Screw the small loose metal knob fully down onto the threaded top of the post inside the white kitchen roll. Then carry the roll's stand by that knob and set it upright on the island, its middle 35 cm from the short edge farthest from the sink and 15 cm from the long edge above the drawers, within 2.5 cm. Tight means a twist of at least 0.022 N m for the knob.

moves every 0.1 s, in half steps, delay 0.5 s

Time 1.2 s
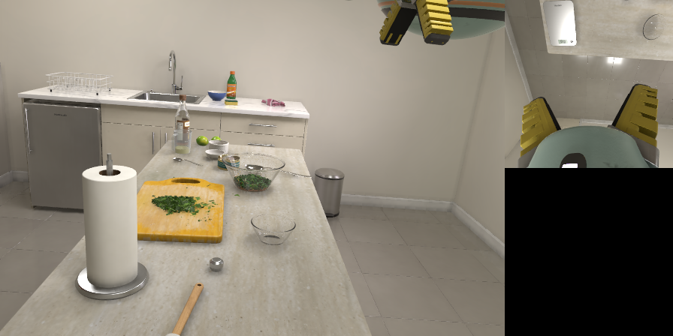C517 R560499423497600495480504598087e553450465

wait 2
R500502497499502498500
R500502494497506497500
R499504490495510494500
R498504486494514492500
R494508484492520491500
R493508480492524488500
R489512478490530485500
R488514476489534483500
R483520477489538483500
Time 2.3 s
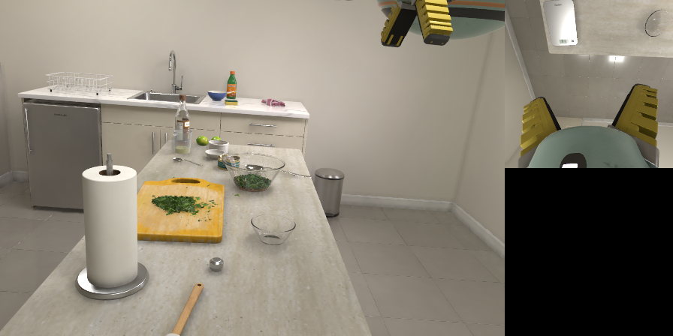C517 R560500422499600493484506598087e552451465

R476522475490542482500e486556499
R468526475489548481500
R461532478489552481500
R454536484489556481500
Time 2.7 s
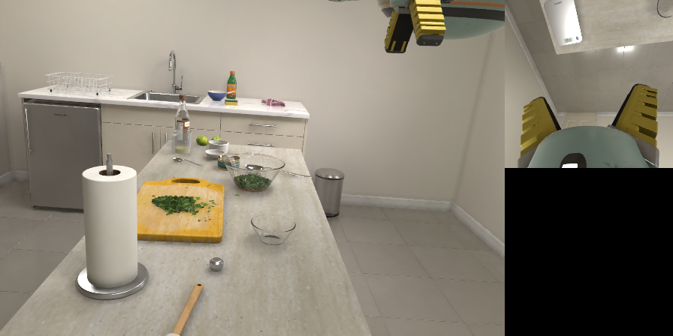C517 R558502418505599487501513599087e549455465

R448540489490558479500
R439546494492562481500
R432550500493564482500
R431554512493566482500
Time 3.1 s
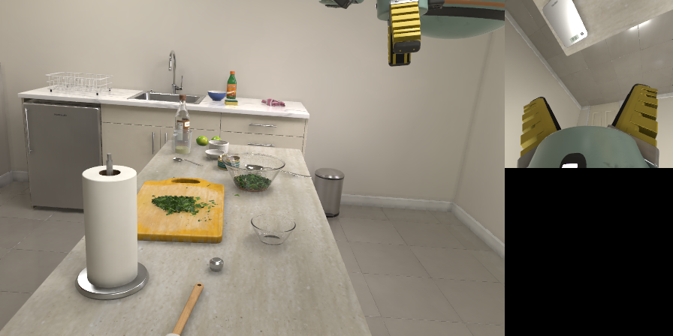C517 R554506413512596477532518593087e546464465

R426558521493568485500
R422560532494568487500
R424558541494568490500
R422558551494566492500e496574548
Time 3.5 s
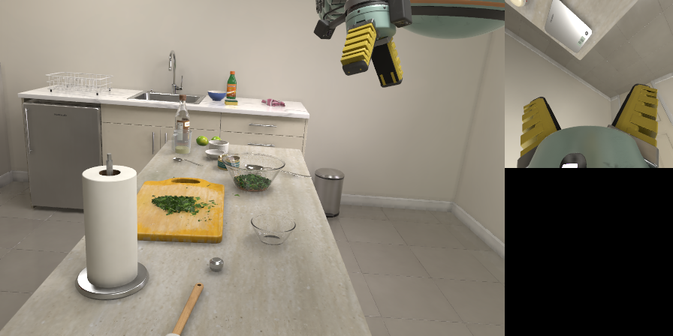C517 R543514411513593465569517571087e541476468

R427556557492564494500e497572552
R431552564492562497500e501566557
R437544567492560499500e506556556
R442540573493556501500e507552557
